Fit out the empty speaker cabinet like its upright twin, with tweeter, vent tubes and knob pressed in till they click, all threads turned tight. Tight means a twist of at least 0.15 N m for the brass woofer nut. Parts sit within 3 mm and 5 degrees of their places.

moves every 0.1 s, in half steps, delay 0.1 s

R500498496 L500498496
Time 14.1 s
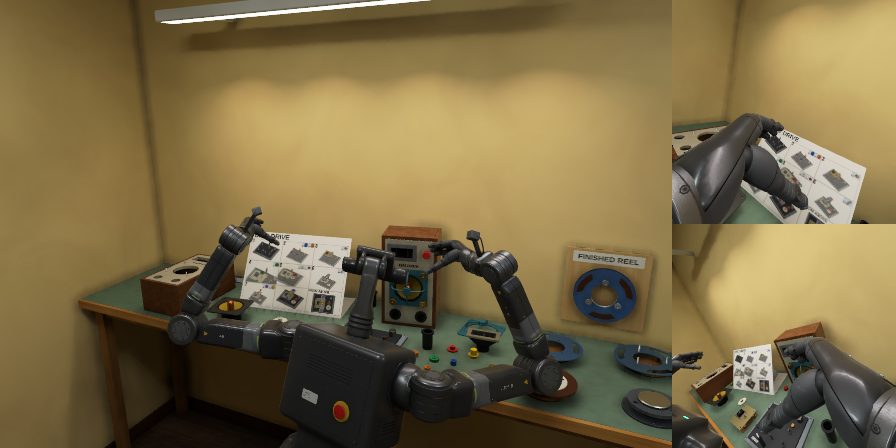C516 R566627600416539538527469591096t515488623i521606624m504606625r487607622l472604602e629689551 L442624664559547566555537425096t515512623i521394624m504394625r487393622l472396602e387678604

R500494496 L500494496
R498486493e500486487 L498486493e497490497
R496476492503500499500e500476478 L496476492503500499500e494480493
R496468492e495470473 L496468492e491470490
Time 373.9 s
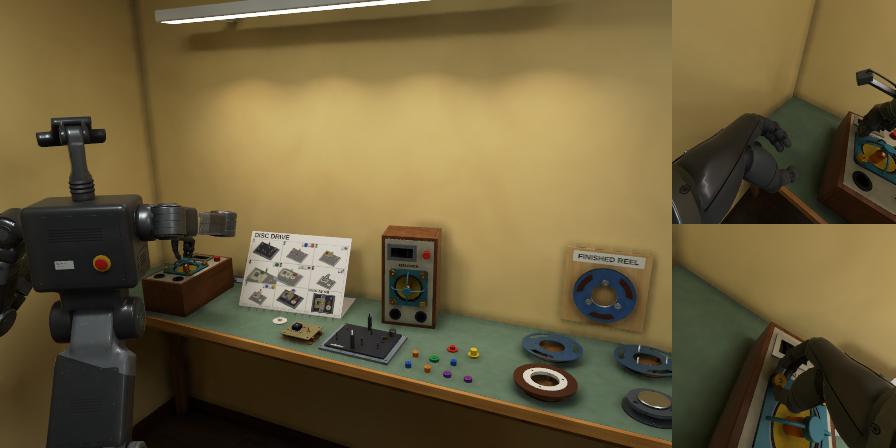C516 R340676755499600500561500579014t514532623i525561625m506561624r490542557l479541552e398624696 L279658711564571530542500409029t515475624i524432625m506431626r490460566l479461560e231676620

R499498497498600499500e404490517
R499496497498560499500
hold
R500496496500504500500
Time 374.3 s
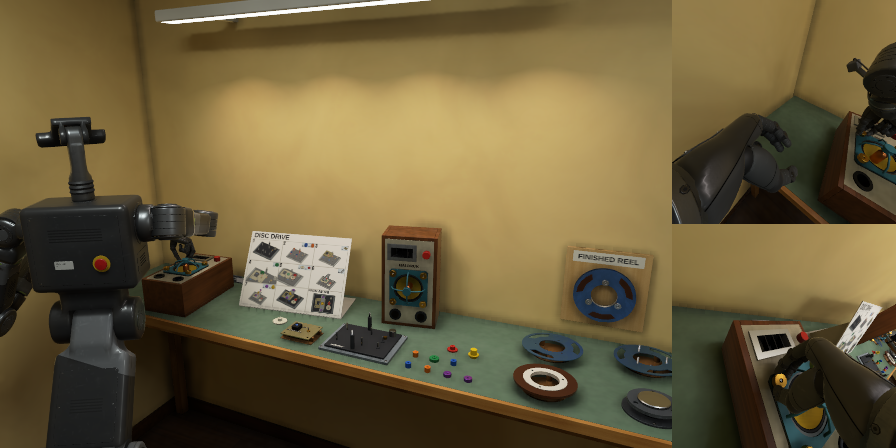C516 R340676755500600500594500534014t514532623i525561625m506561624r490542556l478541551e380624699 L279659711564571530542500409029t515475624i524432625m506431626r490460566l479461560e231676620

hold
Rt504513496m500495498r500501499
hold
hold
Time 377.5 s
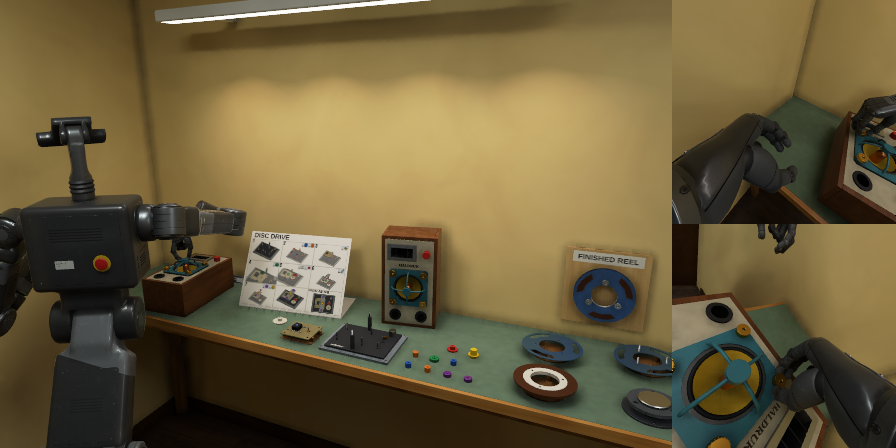C516 R340676755500600500400500502016t515531624i524562625m506563625r490540565l479539559e406621694 L279658711564571530542500409029t515475624i524432625m506431626r490460566l479461560e231676620

R501498498502578501500i499492498m500493498r500500497l501501497
R501498498502582501500r500500497
R501498498499578502500t502514496l500500498
R499498497499578502500m499492497r499500497l500500498e519494490
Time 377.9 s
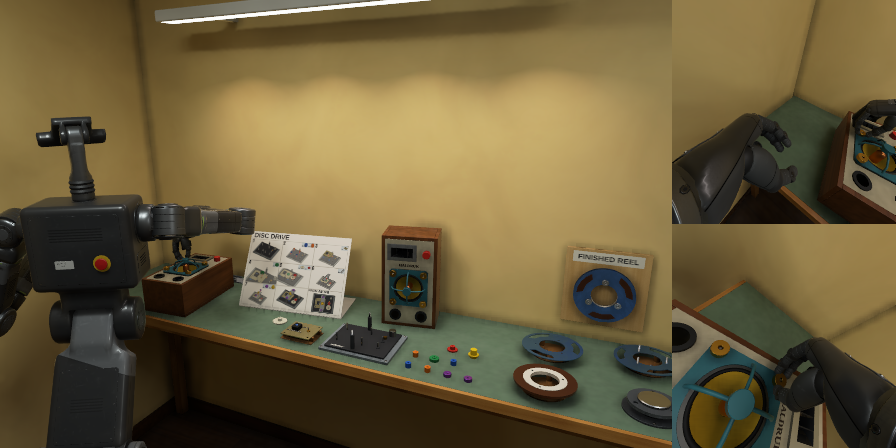C516 R340676754501600500415500552015t515533624i525561625m506563625r491540561l479540555e416620690 L279658711564571530542500409029t515475624i524432625m506431626r490460566l479461560e231676620

R499498497500578500500
R499498497500580500500r500501497l500501498
R499498497500586500500
R499498497499598502500
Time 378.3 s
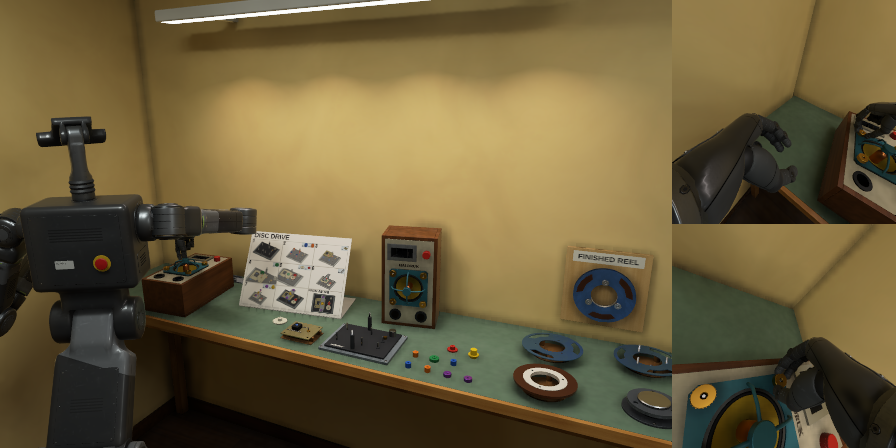C516 R340676754500600500457500590014t514533624i525561625m506563625r490541558l479540553e417620689 L279658711564571530542500409029t515475624i524432625m506431626r490460566l479461560e231676620

R498498499499606502500t503513496i498492497r499501498l500501498
R498498499500610500500e422516533
R498498499501612498500
R500498500501610498500r500502499
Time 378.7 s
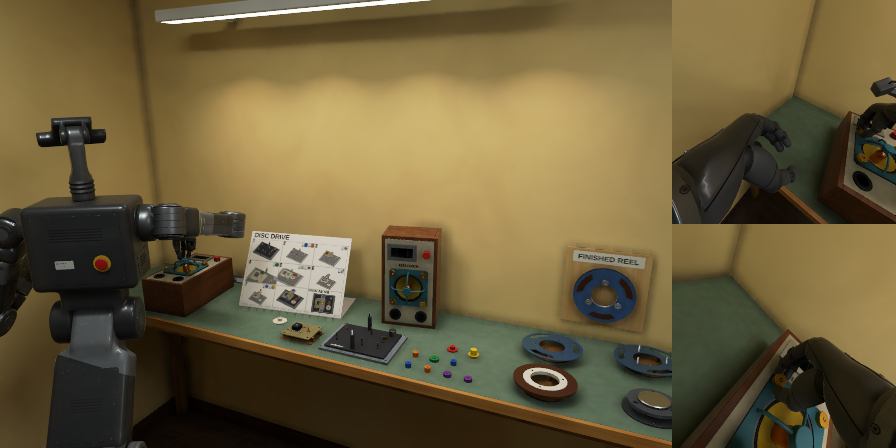C516 R340676754499600500531500595014t515533624i524561625m506563625r490542556l478541551e406624693 L279659711564571530542500409029t515475624i524432625m506431626r490460566l479461560e231676620

R500498500498610499500e394514522
R501498498497610501500e392500520
R499498497500590500500e415484515
R499498497501548498500
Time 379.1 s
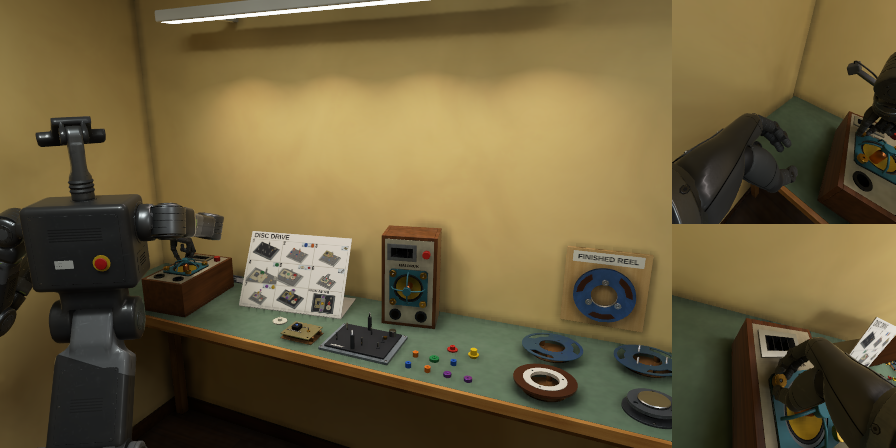C516 R340676755499600500589501545014t515532624i524561625m506562625r490543556l478541551e385626698 L279658711564571530542500409029t515475624i524432625m506431626r490460566l479461560e231676620

hold
hold
R501498496
hold
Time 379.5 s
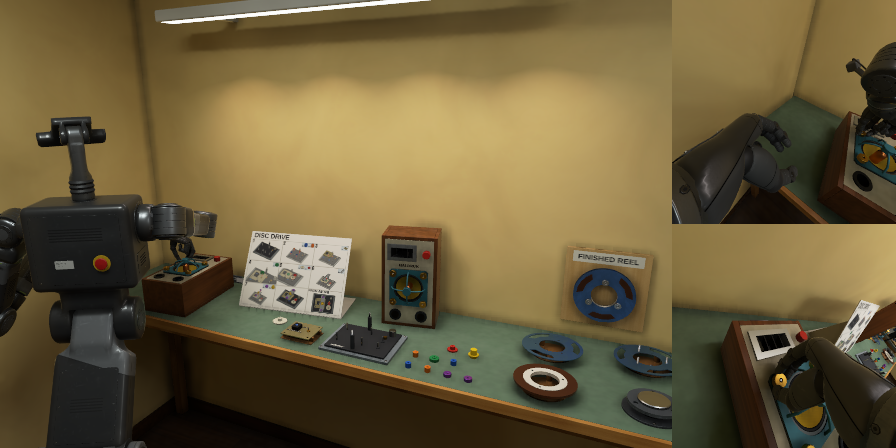C516 R340676755500600500594500534014t515532624i524561625m505562625r490543556l478541551e379625699 L279658711564571530542500409029t515475624i524432625m506431626r490460566l479461560e231676620

hold
R501496498t502508498i499496499m500496499
R501492498499498502500t500501500i500499500m500499500e503488503
R501492498500484500500t500499500i500501500m500501500e518480504
R501492498500466500500t500498500i500501500m500501500e533478504
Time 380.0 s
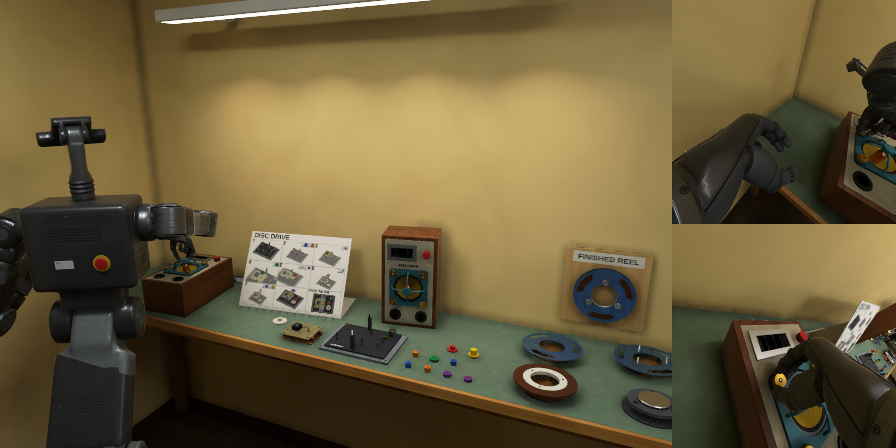C516 R340675755500600500593500536016t515531624i525562626m505563626r490543556l478541551e379624699 L279658711564571530542500409029t515475624i524432625m506431626r490460566l479461560e231676620

R501494496500438500500i500502499m500502499
R501494496500412500500t500497500i500502500m500502500
R504500495500400500500t500495500i500505500m500505500r500499502l500499502
R505498498500396500500i499504500m500503500r500498506l500498505
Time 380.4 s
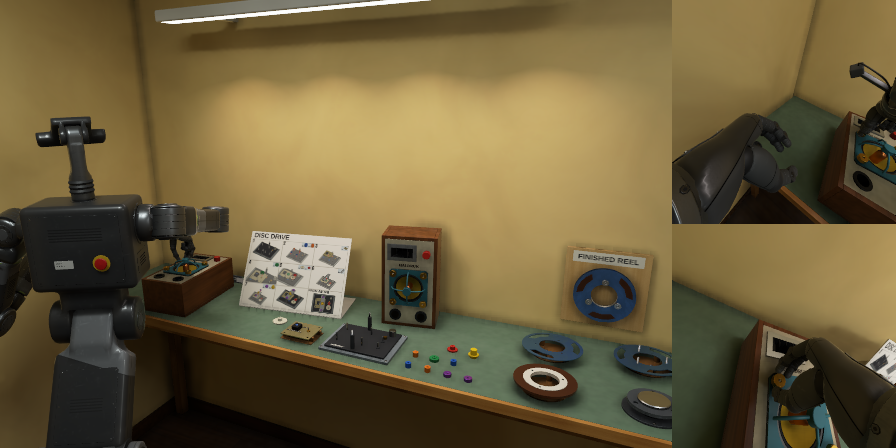C516 R340675754500600500557500582023t515528624i525565625m506566625r490543556l478541551e396620698 L279658711564571530542500409029t515475624i524432625m506431626r490460566l479461560e231676620

R504498500500396500500m501502500r500498504l500499504
R503496499500396500500r500497504
R501498498499398502500r500498504l501500502
R503498499499398502500e554482475
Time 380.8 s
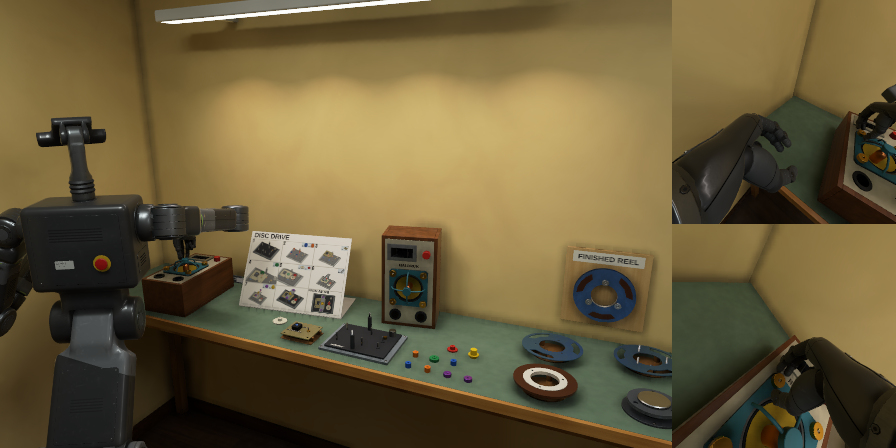C516 R340675754501600500493501600028t515526624i524568625m506568625r490540561l478540555e410618693 L279658711564571530542500409029t515475624i524432625m506431626r490460566l479461560e231676620

R504496501501408503500
R503496503501418503500r500500502l500500502
R501498503502424501500
R501496503502426501500l500500502
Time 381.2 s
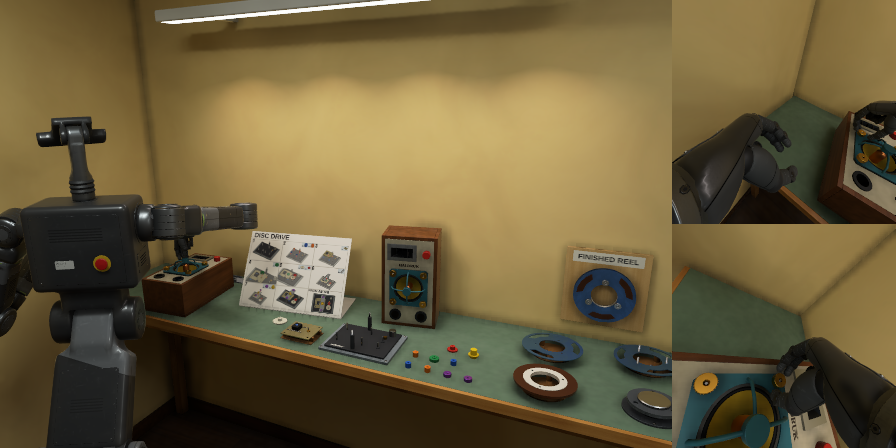C516 R340675754500600499434501575028t515525624i524568625m506568625r490539565l479539558e418615689 L279658711564571530542500409029t515475624i524432625m506431626r490460566l479461560e231676620

R502496501500428500500r500501501
R500500500500426500500
R500500500500420500500
R498498499500420500500t500503500i500498500m500497500
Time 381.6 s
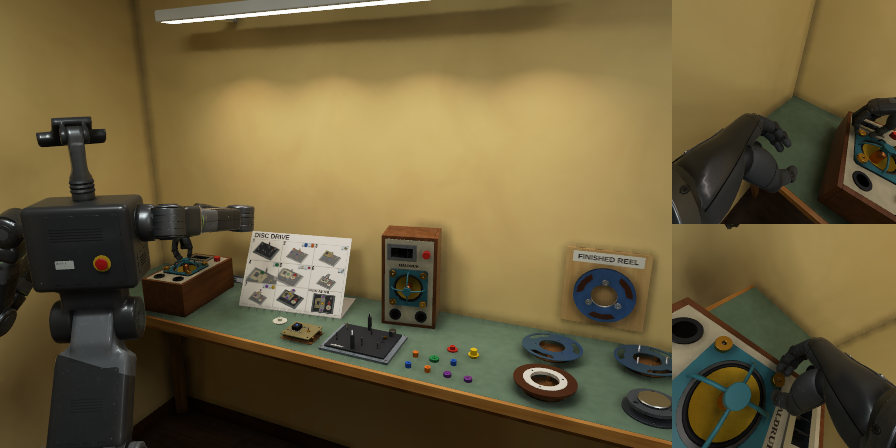C516 R341675755500600500405500531028t515525624i524568625m506568625r490540566l478539559e415618691 L279658711564571530542500409029t515475624i524432625m506431626r490460566l479461560e231676620

R499500497500446500500t500505500i500496500m500495500
R499502497m500495500
R501504498t500504500i500496500m500495500
Rt500504500i500496500m500495500
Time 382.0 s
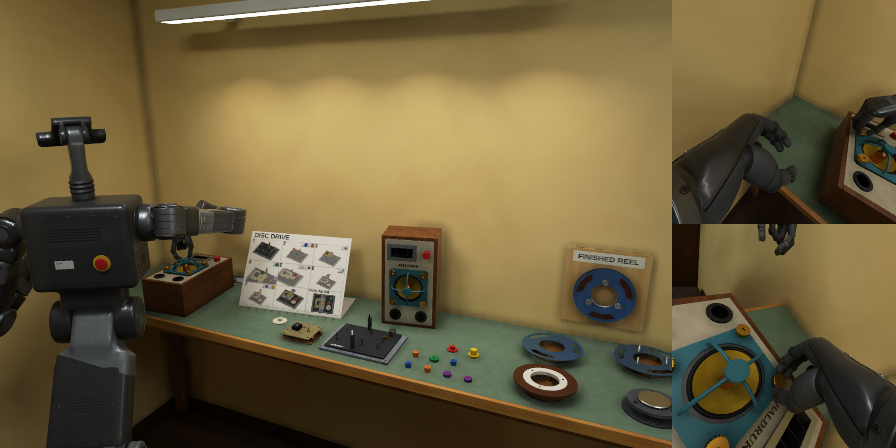C516 R340675755500600499400500500019t515530624i524564625m506564625r490540566l478540559e407620694 L279659711564571530542500409029t515475624i524432625m506431626r490460566l479461560e231676620

Rt500504500i500496500
R501500498500510500500t500504499i500499500m500498499
R503500497500538500500t501511496i499496498m499495497r500500498l501500498
R503500497500568500500t502519493i498492497m499492496r500500497
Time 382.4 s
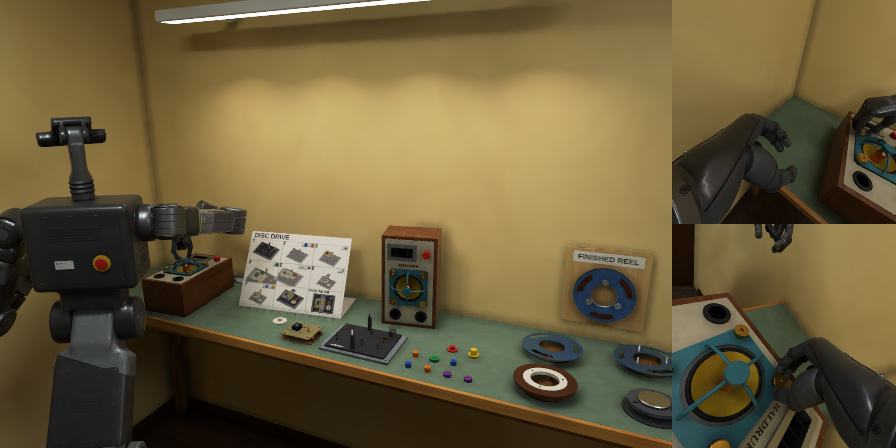C516 R340676755500600500400500505016t515531625i524563626m507562626r490540566l478540559e407620694 L279658711564571530542500409029t515475624i524432625m506431626r490460566l479461560e231676620

R501500496502582501500m499491496l501500497
R500498496502578501500t503517494i498490497r500500497
R500498496499574502500m500491496r500500497l500500498
R497498497499574502500i499489497r500500497l500500498
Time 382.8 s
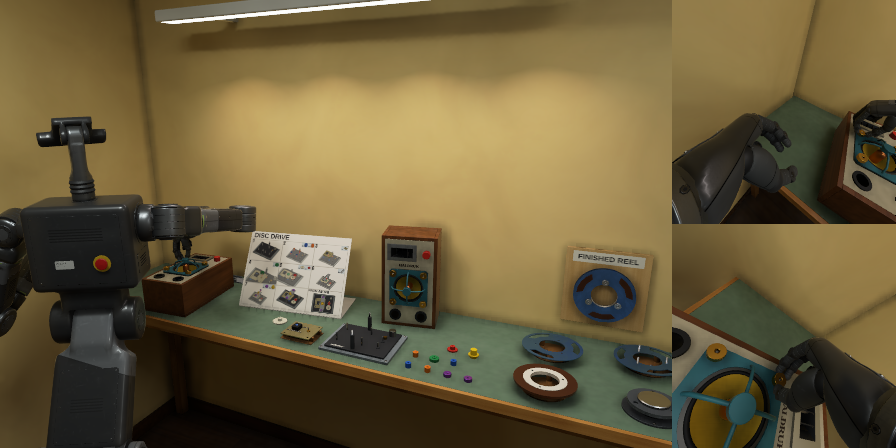C516 R341676754500600500418500557014t514533623i523563625m506561625r490540562l479540556e417618690 L279658711564571530542500409029t515475624i524432625m506431626r490460566l479461560e231676620

R497498497500576500500r500500497l500500498
R497498497500578500500
R497498497500588500500r500501497l500501498
R497498497500600500500
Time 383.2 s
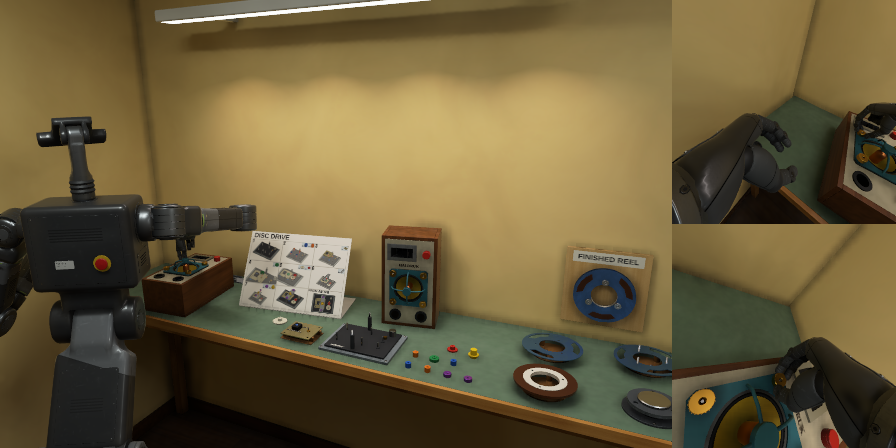C516 R340676754500600500461500592014t514533624i524563625m506561625r490540559l479540554e417617690 L279658711564571530542500409029t515475624i524432625m506431626r490460566l479461560e231676620

R496498499500608500500
R496498499498610499500r499501499l500501498
R496498499498610499500e405516531
R498498499498610499500
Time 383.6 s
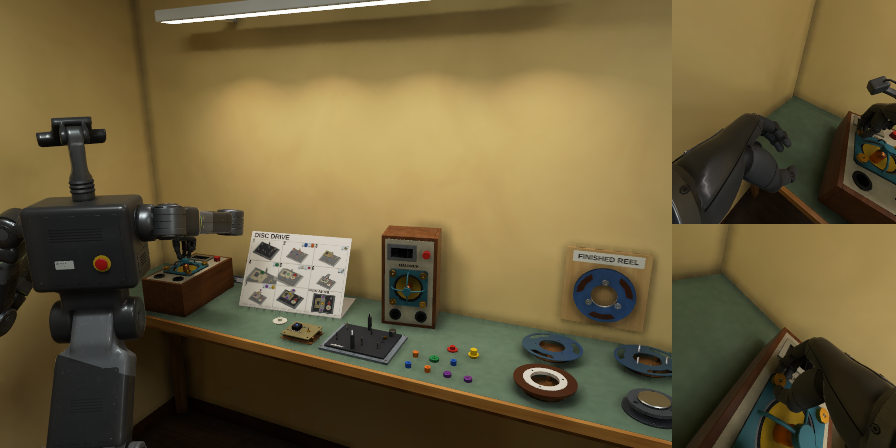C516 R340676754499600500546500589014t513533624i524562625m506561625r490541557l478541551e400623696 L279658711564571530542500409029t515475624i524432625m506431626r490460566l479461560e231676620

R498498499498610499500t505518494i498491497r500501499
R498498499498608499500e395498518
R499498497498580499500
R499498497499536497500e464488506
